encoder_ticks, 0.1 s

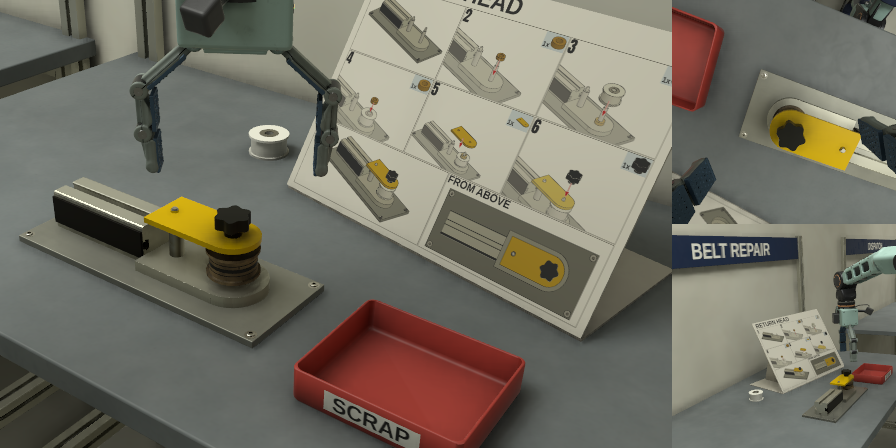R joints 133 -34 104 100 33 74 106, 480 -61 145, -1 -1 -100, -62 79 0, 138. Torso joints 285. Camera -68 -547 504, 72 49 -49, 58 -81 5
3556,1663,3233,3182,2425,2894,3254,138,285

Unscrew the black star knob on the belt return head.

3554,1663,3234,3187,2430,2889,3254,138,285
